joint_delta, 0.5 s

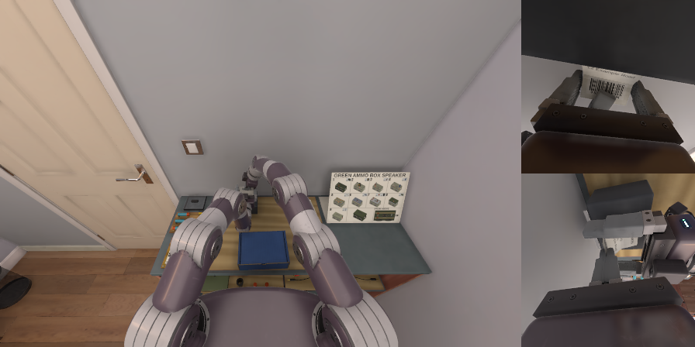R joints -20 82 -19 55 21 47 -85, 637 78 161, 17 34 -93, -98 0 -18, 0. L joints -17 68 29 73 17 -79 -3, 651 82 144, 100 0 -3, 0 100 0, 88. Torso joints 804. Base. Camera 27 1 864, 72 0 -70, 0 -100 0

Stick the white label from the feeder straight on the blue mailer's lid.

R500497500504500499500499 L505449519557488514502500 B500500500
